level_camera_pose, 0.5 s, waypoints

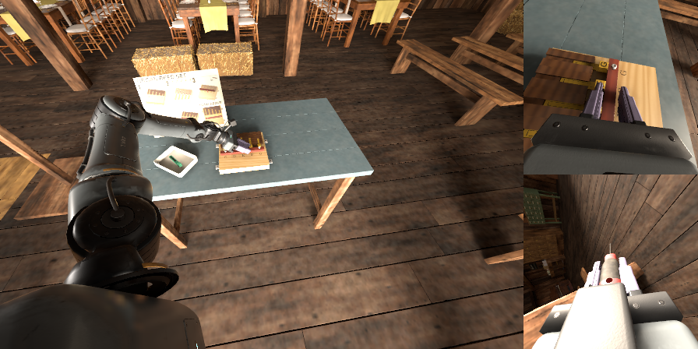R 268 587 -739, 44 65 -63, -56 74 37, 32. L -73 656 665, 78 61 11, 14 0 -99, 30. Head 64 53. Camera 709, 0 80 61, 100 0 0
R567647065544565437444574537032 L482664416578561511514500401030 E500500

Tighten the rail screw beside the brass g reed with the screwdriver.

R567647065544565437444574537000 L477657416578562511514500401030
